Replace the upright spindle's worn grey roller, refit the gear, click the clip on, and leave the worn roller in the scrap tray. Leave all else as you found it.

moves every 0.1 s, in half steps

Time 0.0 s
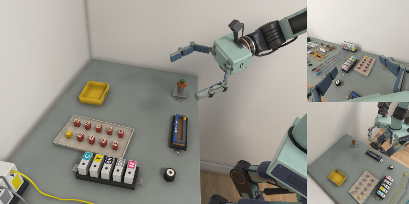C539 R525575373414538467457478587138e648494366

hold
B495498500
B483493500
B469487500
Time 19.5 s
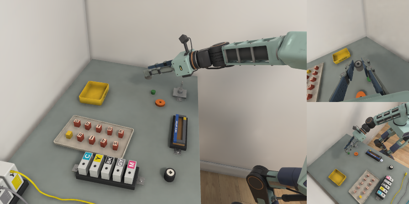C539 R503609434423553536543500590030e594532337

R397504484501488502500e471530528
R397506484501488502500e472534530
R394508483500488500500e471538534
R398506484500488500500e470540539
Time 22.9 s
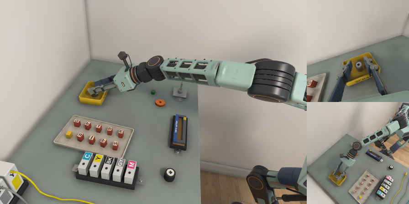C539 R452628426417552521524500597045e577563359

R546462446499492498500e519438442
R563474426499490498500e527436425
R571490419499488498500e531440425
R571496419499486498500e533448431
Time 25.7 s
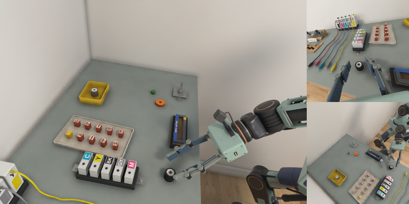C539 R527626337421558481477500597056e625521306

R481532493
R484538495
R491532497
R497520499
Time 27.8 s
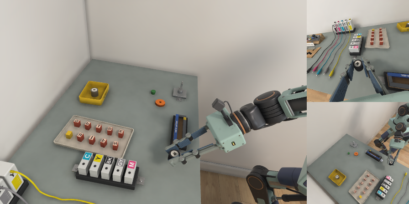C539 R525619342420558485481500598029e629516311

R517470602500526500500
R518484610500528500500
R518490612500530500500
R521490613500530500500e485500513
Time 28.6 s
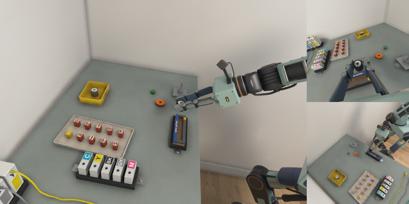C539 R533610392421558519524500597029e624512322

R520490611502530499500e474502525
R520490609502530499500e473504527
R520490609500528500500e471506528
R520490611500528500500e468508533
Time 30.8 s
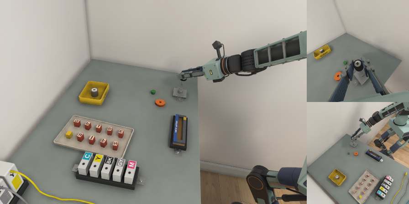C539 R542614441437558552563500577029e604521336

R500510500
R500510500
R500510500
R500510500
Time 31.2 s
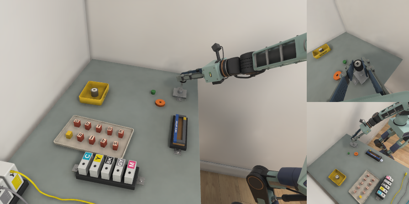C539 R542616441437558552564500577029e602522336

R500510500
R500510500
R500510500
R500510500
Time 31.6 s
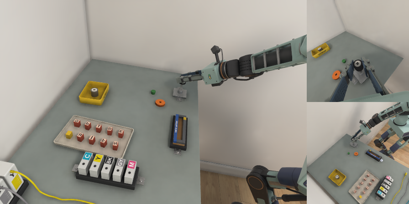C539 R542618441437558552564500577029e600524336

R500510500
R500512500
R500518500
R498518501
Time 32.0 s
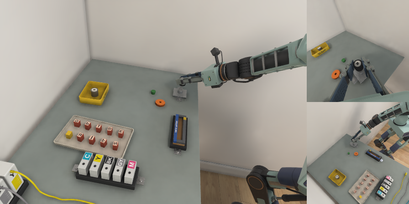C539 R542621441437558552563500577029e598527336

R500510500
R500510500
R500510500
R500510500
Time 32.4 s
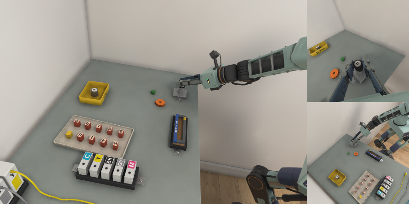C539 R542623441437558552563500577029e597529336

R500510500
R498510501
R500510500
R500512500
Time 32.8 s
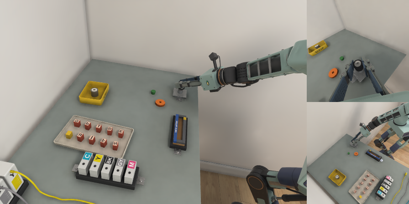C539 R542625441437558552564500577029e595531336

R500512500
R498510501
R498508501
hold
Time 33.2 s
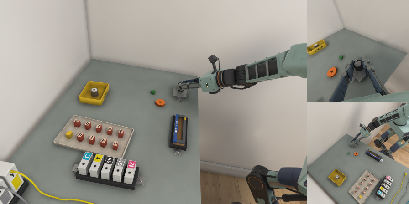C539 R542628441437558552564500577029e594533336

hold
hold
R500500500500500500520
hold
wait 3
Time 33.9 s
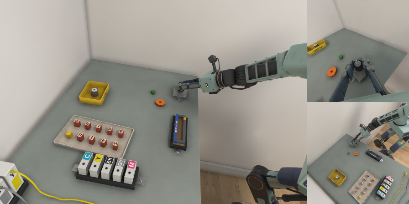C539 R542628441437558552564500577030e594532336

hold
hold
hold
R500492500
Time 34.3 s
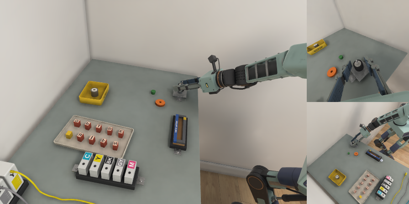C539 R542628441437558552564500577049e594533336

R500478500
R499458496500498500500e527468494
R494436487e548448491
R484438469500498500513e555446483
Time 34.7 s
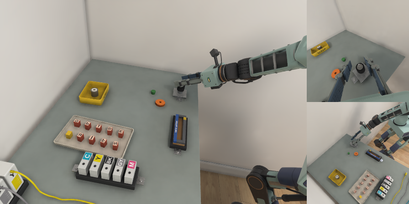C539 R541619440437558551563500578049e600525335

R472462444501494502500e544468467
R457496423503492501500
R451522417503492501500
R449540426500492500500
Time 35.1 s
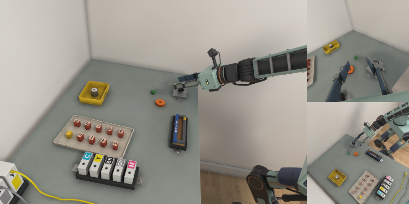C539 R533616425434557548559500581062e606524325

R455548451500494500500
R464546473501496502500
R474538489
R485524500500498500500
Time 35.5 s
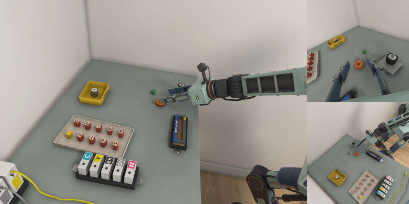C539 R525626417432557547556500583062e600534319

R495514504
hold
R498500501
hold
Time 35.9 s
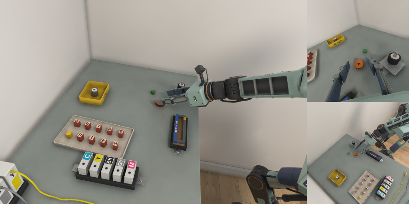C539 R524627418432557546556500583062e599535320

R500500500
hold
R496504501
R491510505
R486518509
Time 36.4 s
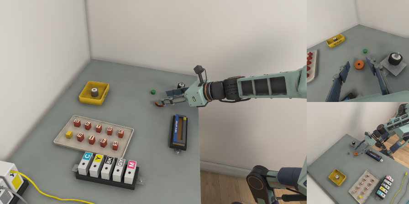C539 R524628418432557546556500583062e598536320

R485526511
R486526509
R493520504
R498512501
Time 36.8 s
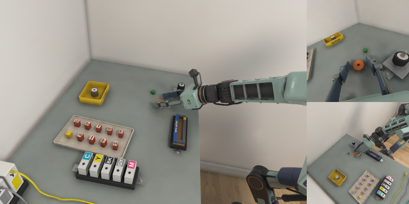C539 R521634420432557546556500583062e594541322

hold
hold
R500500500500500500460
R499500498500500500460
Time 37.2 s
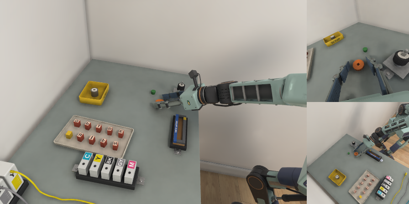C539 R521634420432557546556500583061e593542321

R499500498500500500460
R500500500500500500460
R500500500500500500461
R500500500
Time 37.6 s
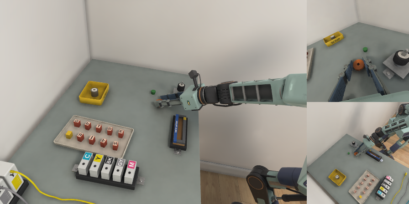C539 R521634420432557546556500583038e593542321

hold
hold
R500488500
R503472501
R508450506
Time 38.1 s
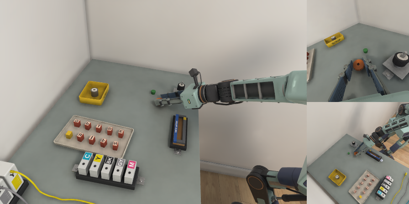C539 R521631420432557546556500583038e595539322

R514432510e536438516
R526424521e544430526
R540428535e547430536
R555442550e538440542
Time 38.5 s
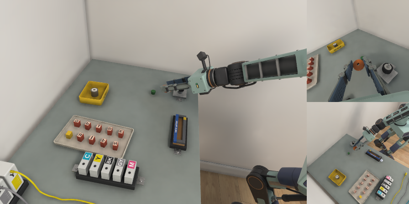C539 R526616425432557546556500583038e604524327

R564458556
R564472556
R560484552500502500500
R544502541
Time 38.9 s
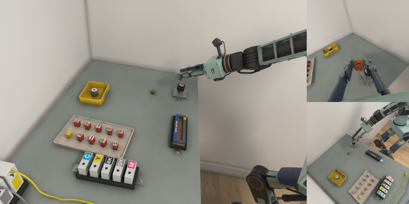C539 R540609436432557546556500583038e609516337

R527514525
R512518511
R503514503
R500512500
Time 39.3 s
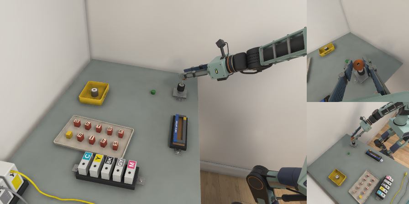C539 R543612440432557546556500583038e606518339

R500508500
R500504500
hold
hold
R500502500
